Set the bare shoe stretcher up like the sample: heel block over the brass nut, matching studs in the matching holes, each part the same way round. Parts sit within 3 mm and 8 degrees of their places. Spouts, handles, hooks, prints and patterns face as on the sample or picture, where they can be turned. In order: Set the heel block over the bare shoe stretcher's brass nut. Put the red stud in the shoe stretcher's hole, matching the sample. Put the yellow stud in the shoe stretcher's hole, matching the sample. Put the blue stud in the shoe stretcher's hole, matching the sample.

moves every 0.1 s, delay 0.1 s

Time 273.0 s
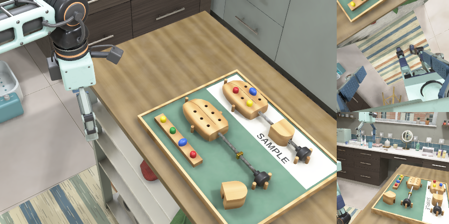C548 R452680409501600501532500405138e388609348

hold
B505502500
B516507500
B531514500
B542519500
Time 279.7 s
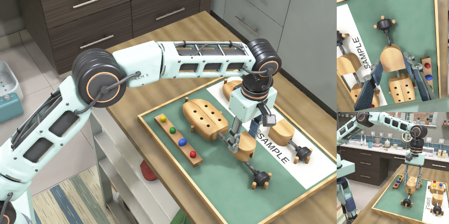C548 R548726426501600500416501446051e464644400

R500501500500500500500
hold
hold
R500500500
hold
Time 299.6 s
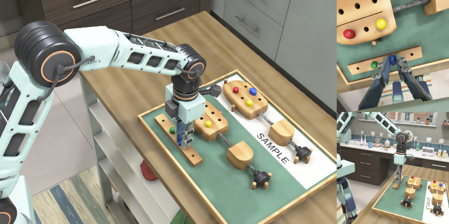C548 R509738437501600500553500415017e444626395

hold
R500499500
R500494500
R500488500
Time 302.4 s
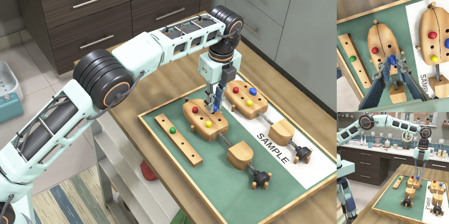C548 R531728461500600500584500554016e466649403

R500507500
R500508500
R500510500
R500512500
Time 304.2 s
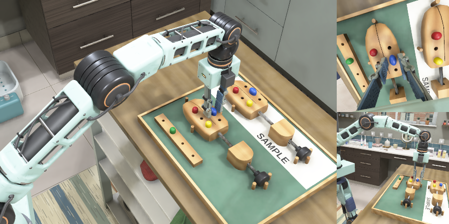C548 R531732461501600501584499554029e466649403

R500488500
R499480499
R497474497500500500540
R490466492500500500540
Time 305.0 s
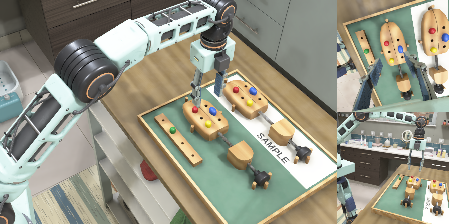C548 R522711454501600501584498554075e455632393

R479485483
R485491489
R491495493
R496498497
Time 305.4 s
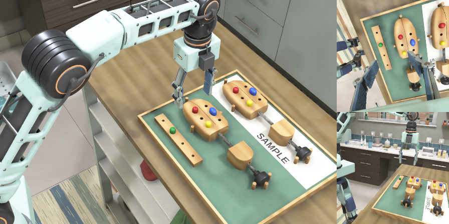C548 R514705448501600501584498554080e448625388

hold
hold
hold
hold
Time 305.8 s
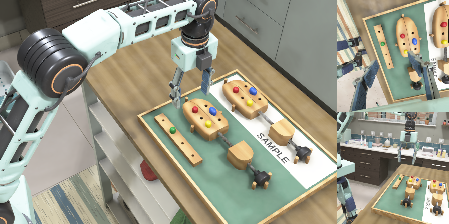C548 R514704447501600501584499554080e448625388

hold
hold
hold
hold
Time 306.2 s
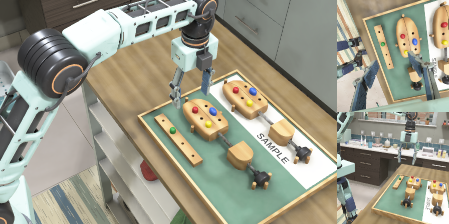C548 R514704447501600501584499554080e448625388

hold
hold
hold
hold
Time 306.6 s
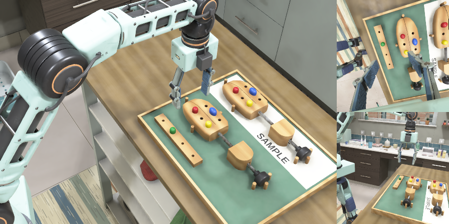C548 R514704447501600501584499554080e448625388

done
